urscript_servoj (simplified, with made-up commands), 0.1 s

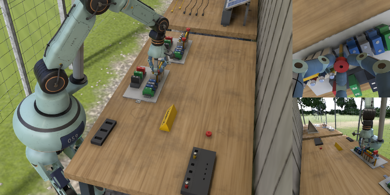R joints -64 23 100 -11 53 -163, 208 445 95, 0 0 -100, -59 -81 0, 23, tips 0 -20 147, 17 10 147, -16 10 147. Torso joints 228. Base. Camera 929 -682 935, -46 65 -60, 82 57 0
servoj([-1.1186, 0.4046, 1.7376, -0.1924, 0.9304, -2.8513])
rq_move(214)
set_thumb([0.000, -0.020, 0.147])
set_index([0.017, 0.010, 0.147])
set_middle([-0.016, 0.010, 0.147])
set_torso([0.228])
set_base([0.000, 0.000, 0.0000])

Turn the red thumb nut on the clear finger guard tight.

servoj([-1.1188, 0.4047, 1.7378, -0.1924, 0.9302, -2.8505])
rq_move(243)
set_thumb([0.000, -0.011, 0.143])
set_index([0.007, 0.004, 0.142])
set_middle([-0.006, 0.004, 0.142])
set_base([0.000, 0.000, -0.0001])
